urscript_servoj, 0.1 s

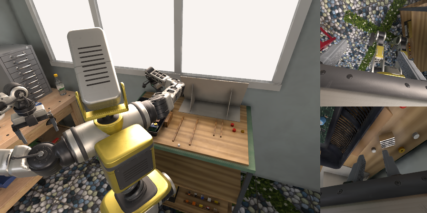R joints 66 61 -59 66 -123 97 -82, 478 -548 96, -5 -32 -95, 99 -14 -1, 38. L joints 119 65 -86 130 -61 104 -110, 290 230 278, 0 0 -100, 0 -100 0, 110. Torso joints 362. Base. Camera -480 136 768, 68 -48 -56, -60 -80 -5
servoj([1.1495, 1.0568, -1.0327, 1.1566, -2.1497, 1.6999, -1.4286]) # right
rq_move(167) # right
servoj([2.0710, 1.1303, -1.4982, 2.2720, -1.0603, 1.8194, -1.9254]) # left
rq_move(0) # left
set_torso([0.362])
set_base([0.000, 0.000, 0.0000])

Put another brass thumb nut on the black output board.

servoj([1.1590, 1.0448, -1.0642, 1.0727, -2.1824, 1.5311, -1.7486]) # right
set_base([0.000, 0.000, -0.0003])
